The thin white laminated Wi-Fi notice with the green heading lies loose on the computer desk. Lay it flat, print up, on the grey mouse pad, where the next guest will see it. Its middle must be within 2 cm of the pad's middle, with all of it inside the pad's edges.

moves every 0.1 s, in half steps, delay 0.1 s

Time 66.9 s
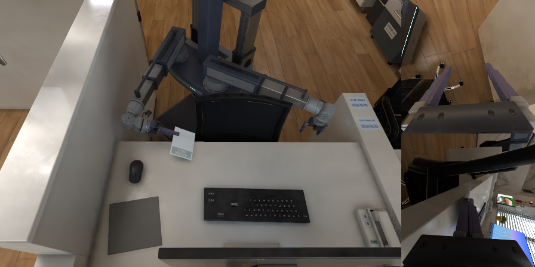C557 R478745402591541498540409496000e428719428 L661781432508599515598495482080e634719435

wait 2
R498498501 L498496501
R498488501e500490500 L498486501e500490500
R498472501e500472500 L500470500e502472499
R498456501e500460500 L500452500e501460497
R498448501e500454500 L498446501e499454498
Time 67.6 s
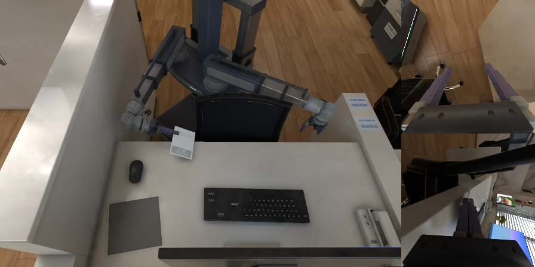C557 R478742402592540498540409496000e428717428 L661779432508599515598495482080e634717435

R497450499e500454500 L498448501e500454500
R497462499e500462500 L498458501e500462500
Re500480500 L498478501e500480500
Le500496500
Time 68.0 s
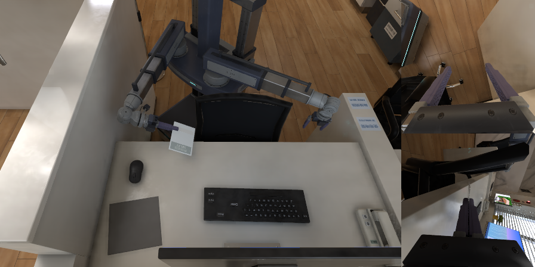C557 R478733402591540498540409496000e428707428 L661769432508599515598495482080e634707435

R498500501
hold
hold
R495500473498510501500
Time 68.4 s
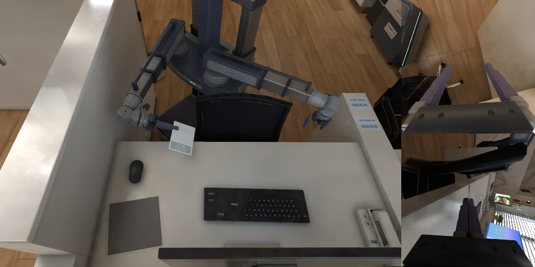C557 R478732402591540498540409496000e428707428 L661769432508599515598495482080e634707435

R489502439499520503500
R483504408501532502500
R477504386501540502500
R471504376499544503500
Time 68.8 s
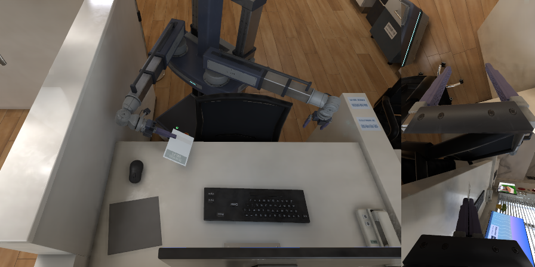C557 R476733388589542483540409489000e427707424 L661769432508599515598495482080e634707435

R467502373499546503500
R463500378501544502500
R461500379501544502500
R458502378501546502500
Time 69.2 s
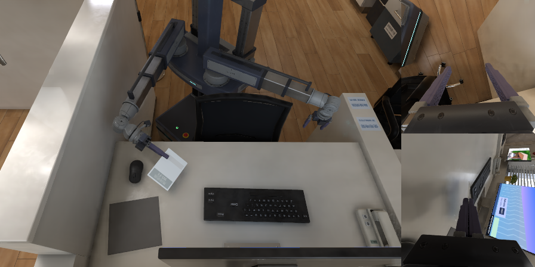C557 R468734362579543456536410476000e426707414 L661769432508599515598495482080e634707435

R458502381501546502500
R456502382501546502500
R455504380501546502500
R456508382505546504500
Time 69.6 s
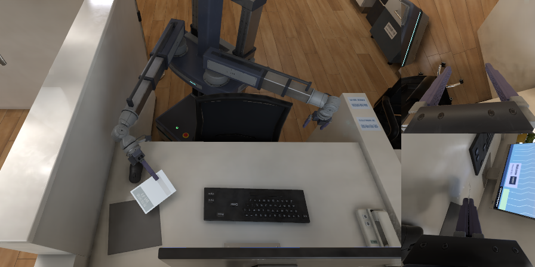C557 R459735336560545434527411464000e427707404 L661769432508599515598495482080e634707435

R459514387506544503500
R465516402509540504500
R470516418509534504500
R478514439508524505500
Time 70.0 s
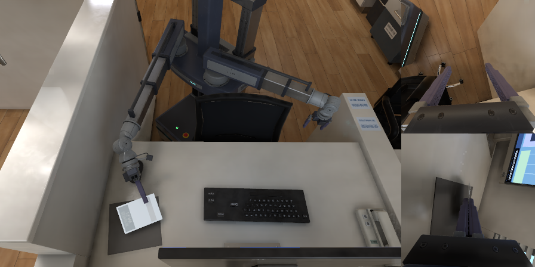C557 R451738314538550422517413453000e431707389 L661769432508599515598495482080e634707435

R482512457506518503500
R487508475505512501500
R494502485503508501500
R496500493
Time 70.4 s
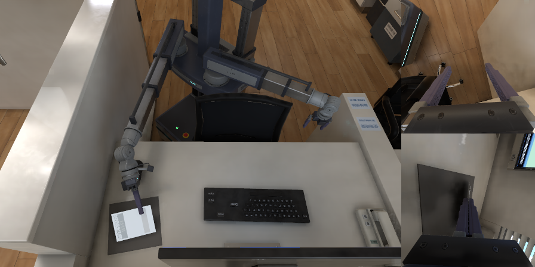C557 R447741306528554420513416447000e434707381 L661769432508599515598495482080e634707435

R499498498 L500496500
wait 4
R498498501500500500536
hold
hold
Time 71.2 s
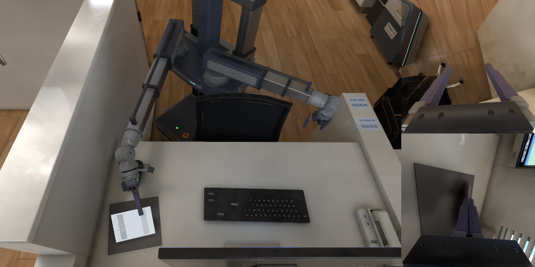C557 R447741305527554420512416447000e435707380 L661769432508599515598495482080e634707435

hold
hold
hold
hold
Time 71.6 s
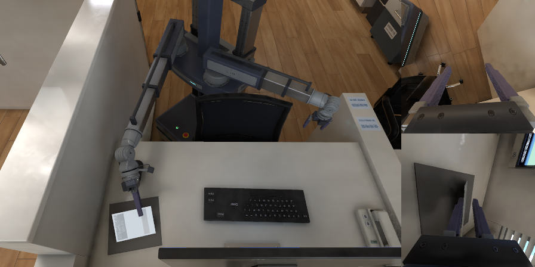C557 R447741305527554420512416447025e435707380 L661769432508599515598495482080e634707435

hold
R498498501500500500540
R498500501501500502540
R499502503503498501540
R499504503503498501540
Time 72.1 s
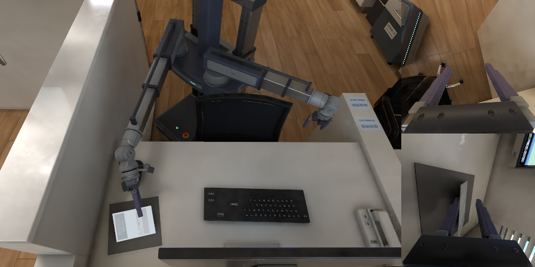C557 R447741305526554420513416447036e435707380 L661769432508599515598495482080e634707435

R497502502503500501538
R498502501
R499500503503500501500
R498500508
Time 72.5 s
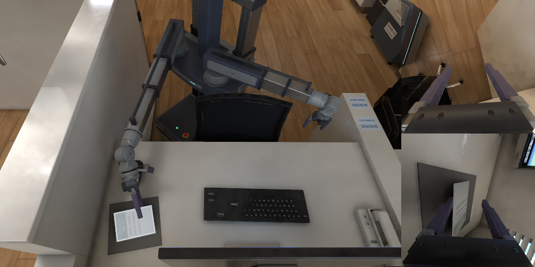C557 R447742305527556421513417446069e435707379 L661769432508599515598495482080e634707435

R495498515
R492498518
R494498517
R494498517
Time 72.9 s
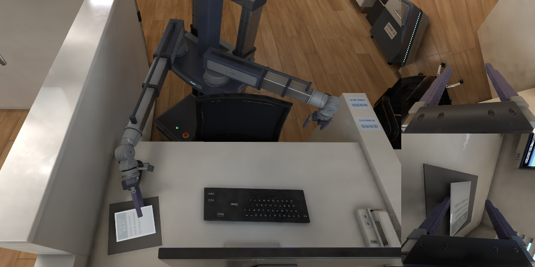C557 R447742308527556422514418445080e435707381 L661769432508599515598495482080e634707435

R501492518497500499500
R515482521492498498500
R532468527485496495500
R547454537478496494500
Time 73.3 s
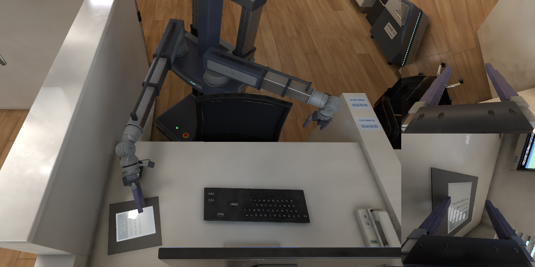C557 R448741312527554421513416447080e435707386 L661769432508599515598495482080e634707435

R556448544475496494500
R559444549474496492500
R551448544477496493500
R545456536481496495500
